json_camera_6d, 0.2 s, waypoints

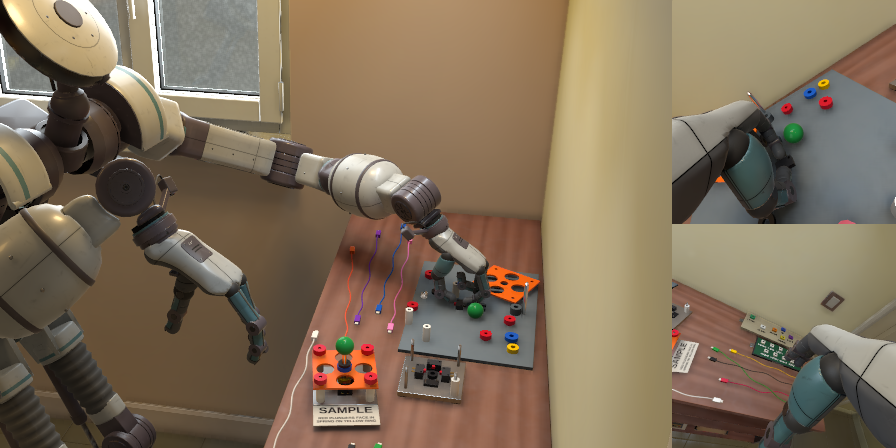R -177 161 1322, -1 89 45, 92 19 -35, 119, tips 21 -14 152, 30 130 154, 6 130 155. L 273 174 1983, -3 92 39, -97 -12 22, 5, tips 25 -38 134, 27 -73 135, 9 -54 85. Base. Camera 1059, 1 -89 -45
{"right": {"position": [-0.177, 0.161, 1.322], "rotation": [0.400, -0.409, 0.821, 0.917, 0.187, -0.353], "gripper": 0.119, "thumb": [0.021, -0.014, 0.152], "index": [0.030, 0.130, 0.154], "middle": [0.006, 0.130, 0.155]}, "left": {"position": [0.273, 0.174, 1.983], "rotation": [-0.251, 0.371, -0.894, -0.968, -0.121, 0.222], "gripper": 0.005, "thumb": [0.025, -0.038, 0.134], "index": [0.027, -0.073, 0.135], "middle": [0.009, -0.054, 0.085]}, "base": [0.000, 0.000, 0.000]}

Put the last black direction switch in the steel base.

{"right": {"position": [-0.177, 0.161, 1.322], "rotation": [0.400, -0.409, 0.821, 0.917, 0.187, -0.353], "gripper": 0.119, "thumb": [0.021, -0.014, 0.152], "index": [0.030, 0.130, 0.154], "middle": [0.006, 0.130, 0.155]}, "left": {"position": [0.273, 0.159, 1.974], "rotation": [-0.266, 0.370, -0.890, -0.964, -0.126, 0.235], "gripper": 0.000, "thumb": [0.025, -0.043, 0.131], "index": [0.027, -0.068, 0.133], "middle": [0.009, -0.055, 0.079]}, "base": [0.000, 0.000, 0.000]}
